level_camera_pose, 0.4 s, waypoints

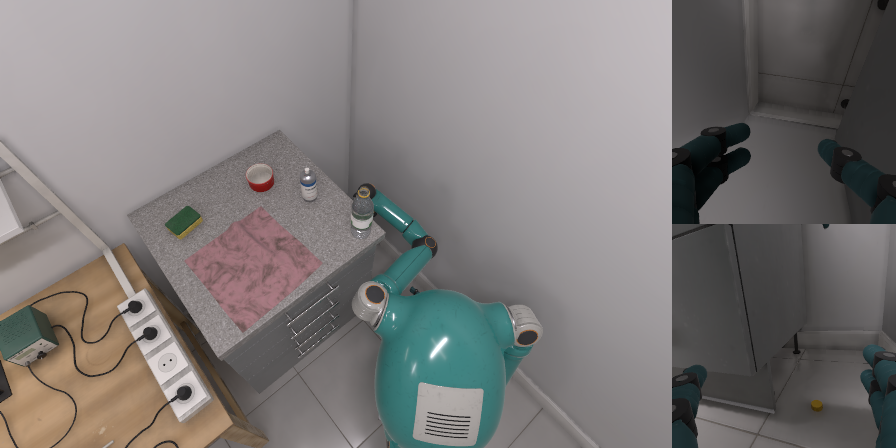R 299 1684 639, -86 0 51, 51 5 86, 126, tips 0 -75 146, 12 74 147, -12 74 147. L 79 1433 977, -11 94 31, -74 13 -66, 57, tips 0 38 145, 12 -36 147, -12 -36 146. Camera 1925, -1 85 53, 100 1 0
R575921410414500551551505586126t500500500i500500500m500500500 L520858494489594531426513434057t500500500i500500500m500500500

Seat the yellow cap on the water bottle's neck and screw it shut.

R575921410414500552551505586126t500501500i500499500m500499500 L522913484491599514447507416057
